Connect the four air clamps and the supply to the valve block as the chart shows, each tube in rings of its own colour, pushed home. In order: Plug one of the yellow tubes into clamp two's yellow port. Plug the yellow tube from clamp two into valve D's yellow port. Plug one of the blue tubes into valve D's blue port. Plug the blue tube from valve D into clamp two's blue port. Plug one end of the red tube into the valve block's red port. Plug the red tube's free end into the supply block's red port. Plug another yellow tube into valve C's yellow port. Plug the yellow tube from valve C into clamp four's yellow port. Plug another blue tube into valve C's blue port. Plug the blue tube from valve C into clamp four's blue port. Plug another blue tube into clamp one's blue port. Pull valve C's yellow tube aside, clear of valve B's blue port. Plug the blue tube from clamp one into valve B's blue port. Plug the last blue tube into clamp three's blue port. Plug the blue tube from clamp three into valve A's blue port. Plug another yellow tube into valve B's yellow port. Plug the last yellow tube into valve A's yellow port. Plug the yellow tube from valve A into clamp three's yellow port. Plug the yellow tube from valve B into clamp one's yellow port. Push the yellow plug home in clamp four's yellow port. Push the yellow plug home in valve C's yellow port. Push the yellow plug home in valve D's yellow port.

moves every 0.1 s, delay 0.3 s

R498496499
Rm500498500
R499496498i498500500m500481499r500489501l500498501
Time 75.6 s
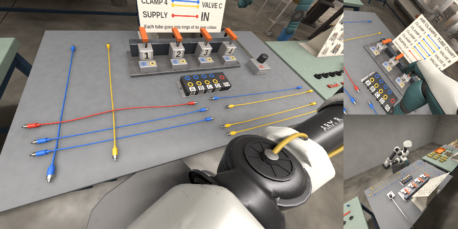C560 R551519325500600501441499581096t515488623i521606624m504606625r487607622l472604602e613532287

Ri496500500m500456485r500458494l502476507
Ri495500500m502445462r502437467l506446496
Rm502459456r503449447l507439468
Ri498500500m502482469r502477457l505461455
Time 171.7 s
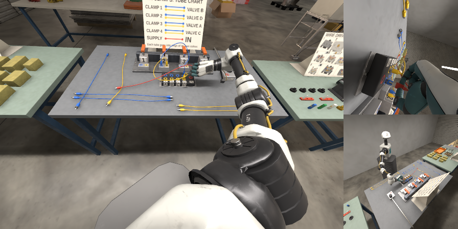C555 R534605411432539562432500426002t519534606i519556608m507545563r490543555l478542550e579577321

R499502499t500509495
R499504499
R499506498
R500506497
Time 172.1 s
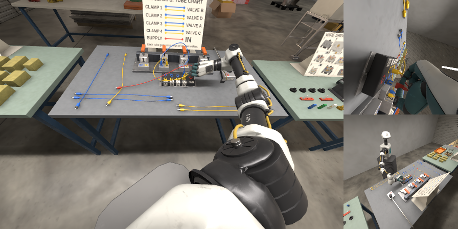C555 R534605411432539562432500426002t519534606i519556608m507545563r490543555l478542550e579577321

R501505497
hold
hold
hold
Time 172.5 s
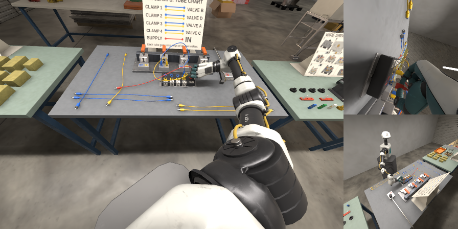C555 R534608411432540562433500426002t518534606i519556608m507545563r490543555l478542550e578578321

hold
hold
R500499498
R500502497
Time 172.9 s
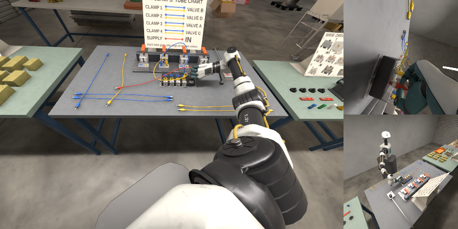C555 R534609411432540562433500426002t518534606i519556608m507545563r490543555l478542550e578579321

R500507497
R500509497t501511495i502489494
R500510498t502513493i503487492
Rt503515492i503485491
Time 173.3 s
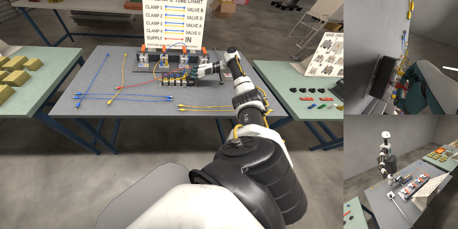C555 R534610411432539562433500426002t518534606i518557608m507545563r490543555l478542550e577579322

Rt504516491i504484489
Rt504518490i504482488
Rt504519489i504481487
hold
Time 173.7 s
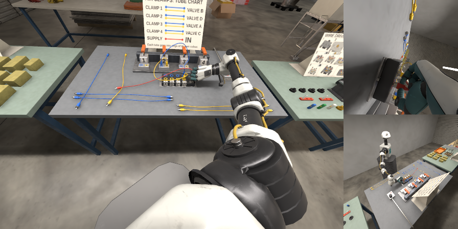C555 R534612411432539562433500426001t516535606i518557608m507545563r490543555l478542550e577580322

R500501499
R500499499
R500497499
R500496499
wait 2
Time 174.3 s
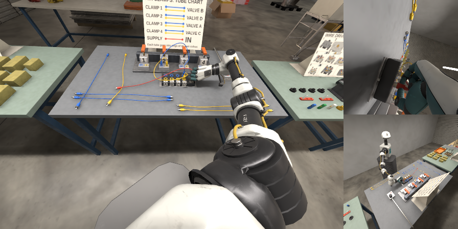C555 R534612411432540562433500426001t516535606i519557608m507545563r490543555l478542550e577580322

Rt503514493i503485491
Rt501505498i501494498
Rt500499500i500501500
R500497498t500496501i500503500
